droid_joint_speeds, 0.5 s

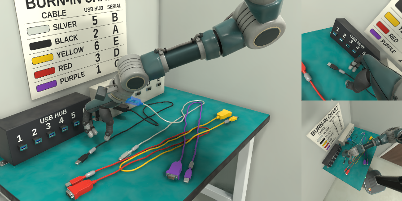R joints -24 39 2 95 9 -43 53, 367 -428 55, 2 2 -100, 83 -56 1, 34, tips 15 22 124, 24 71 126, 6 71 125, -10 40 66, -21 39 59. Torso joints 916. Base. Camera 260 335 486, -5 -92 -40, -100 5 0

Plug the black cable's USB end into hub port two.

[0.17, -0.05, -0.11, -0.18, -0.02, 0.06, -0.05, 0.78, 0.002, 0.004, -0.001, 0.000, -0.008, -0.001, 0.000, -0.008, -0.001, 0.000, 0.000, 0.000, 0.000, 0.000, 0.000, 0.000, 0.000, 0.000, 0.000]
